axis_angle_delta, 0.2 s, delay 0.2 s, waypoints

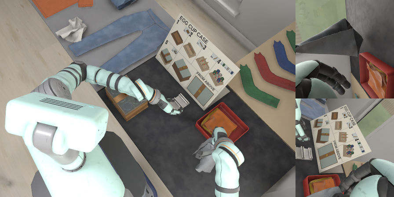R 442 -148 309, 3 2 -100, 75 66 3, 0, tips 16 36 103, 17 49 105, 3 47 104. L 450 79 203, 77 -3 -64, 3 100 0, 37, tips 13 -15 104, 18 -64 105, 3 -64 105. Base. Camera 87 -229 1228, 24 36 -90, 82 -57 0

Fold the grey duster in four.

right position: 0.6 1.2 2.2; rotation: -0.01 0.01 1.00 16.0; thumb: -0.1 1.3 -0.5; index: 0.0 -1.1 -0.4; middle: 0.0 -0.2 -0.1
left position: 0.0 0.0 0.0; rotation: 0.16 0.87 0.48 0.6; thumb: 0.0 0.0 0.0; index: 0.0 0.2 0.0; middle: 0.0 0.1 0.0
base: 0.0 0.0 0.0
